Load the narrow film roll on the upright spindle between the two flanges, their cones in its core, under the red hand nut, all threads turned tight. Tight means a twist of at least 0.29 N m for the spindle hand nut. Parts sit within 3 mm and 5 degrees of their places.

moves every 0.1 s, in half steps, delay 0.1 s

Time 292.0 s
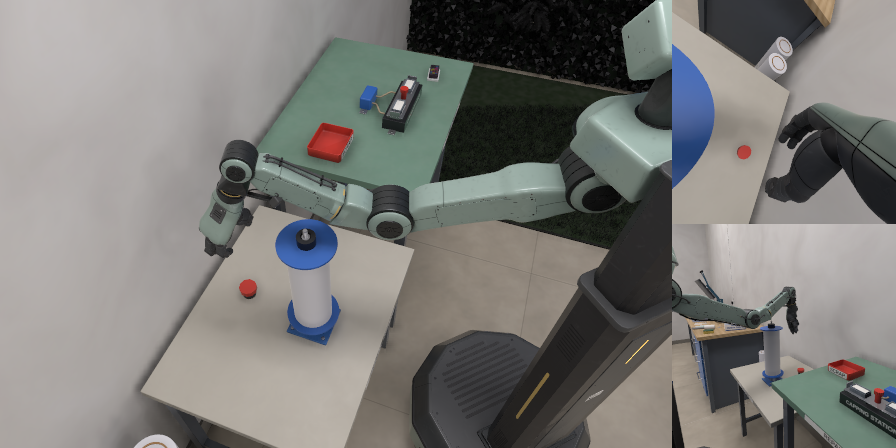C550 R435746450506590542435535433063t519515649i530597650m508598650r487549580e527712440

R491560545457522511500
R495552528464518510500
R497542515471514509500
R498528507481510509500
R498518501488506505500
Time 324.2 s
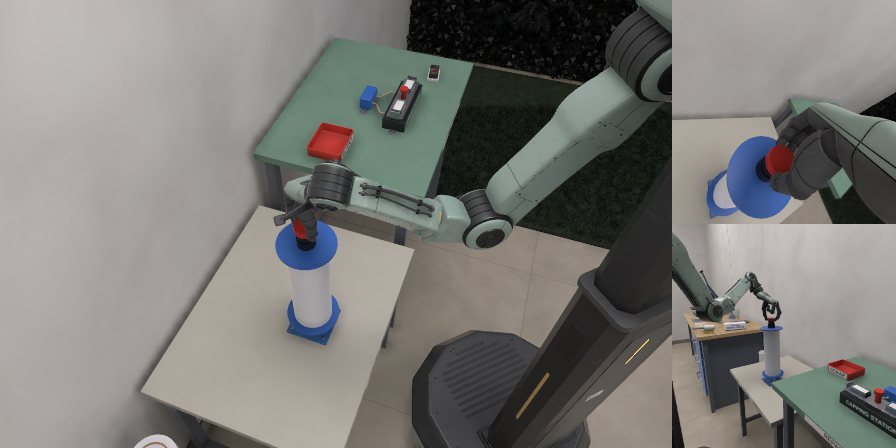C550 R479718434500600500461500592041t515524648i532583650m508584650r486552567e571699420

Ri500501500m500501500
Rt499500500
R499500498t501500500i500501500m500501500
Ri500501500m500501500
Rt502496500i500505500m500505500r500500501
Rt504494500i499509500m500509500r500498505
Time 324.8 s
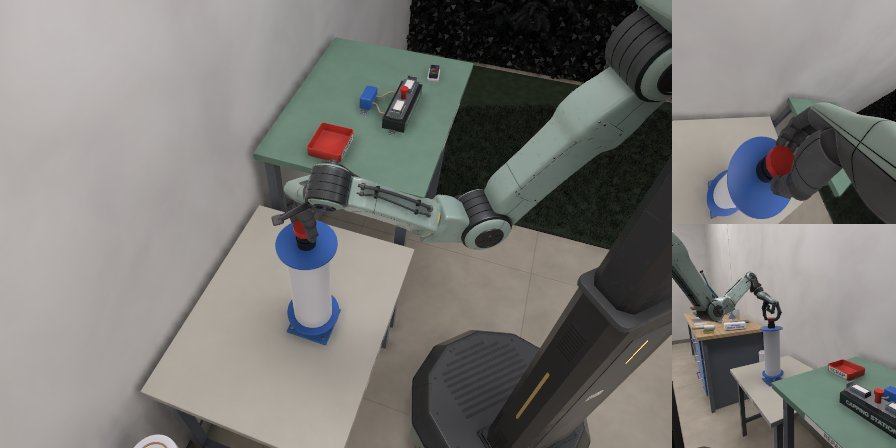C550 R479718434500600500463500593046t514521648i532586650m508587650r486552567e570698420

Rt505493500i499509500m500511500r500499506
Rt504497500m500506500r500499506
Rt502500500r500499506
Rm500499500r500499506
R501496502r500498505
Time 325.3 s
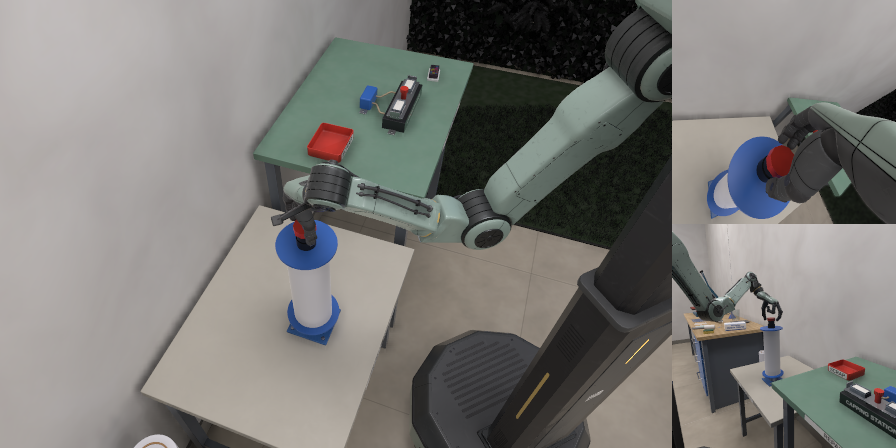C550 R479718434500600500463500593062t519515648i531595650m508597650r487550574e570698420

R501490502500500503500
R503478500499500508500t500501500
R509464498500500513500
R520452499501500520500
R533444501501500528500
